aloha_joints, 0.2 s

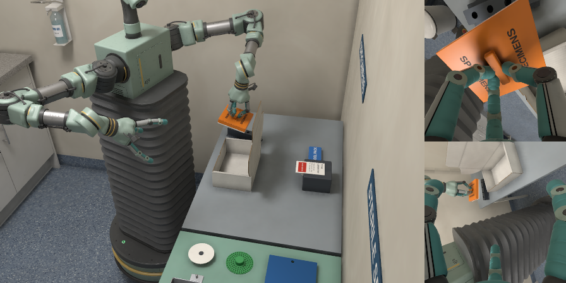R joints 64 104 -67 129 -56 54 -54, 338 -310 340, 35 74 -57, -54 -34 -77, 142, tips 0 -82 147, 71 41 147, -71 41 147. L joints 102 40 -117 118 -104 86 59, 381 193 178, -21 1 -98, 95 22 -20, 6, tips 0 19 145, 6 -5 144, -4 -5 145. Torso joints 439. Base. Camera 1220 -1212 1191, -46 67 -58, 84 54 -4
[1.782, 0.705, -2.049, 2.053, -1.817, 1.509, 1.025, 0.04, 0.000, 0.019, 0.145, 0.006, -0.005, 0.144, -0.004, -0.005, 0.145, 1.124, 1.812, -1.169, 2.244, -0.975, 0.951, -0.942, 1.00, 0.000, -0.082, 0.147, 0.071, 0.041, 0.147, -0.071, 0.041, 0.147, 0.439, 0.000, 0.000, 0.000]

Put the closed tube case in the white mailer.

[1.746, 0.511, -1.978, 1.967, -1.821, 1.478, 1.215, 0.09, 0.000, -0.003, 0.134, -0.016, 0.009, 0.125, 0.020, 0.011, 0.124, 1.124, 1.813, -1.169, 2.245, -0.974, 0.951, -0.943, 1.00, 0.000, -0.082, 0.147, 0.071, 0.041, 0.147, -0.071, 0.041, 0.147, 0.439, 0.000, 0.000, 0.000]
